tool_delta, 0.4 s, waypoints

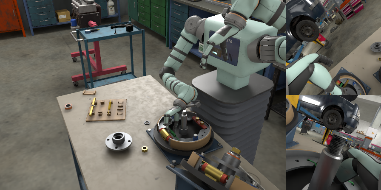R 101 740 923, -10 82 -56, -85 -36 -38, 6, tips 14 24 104, 15 48 105, 5 38 52. L 215 335 756, 0 100 -1, 84 0 53, 81, tips 13 10 103, 18 -89 104, 3 -90 105. Base. Camera 814, -2 51 86, 100 3 0

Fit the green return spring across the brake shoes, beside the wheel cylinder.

R504499493500500500502t500501500i499505501m500500501 L500500500 B500500500
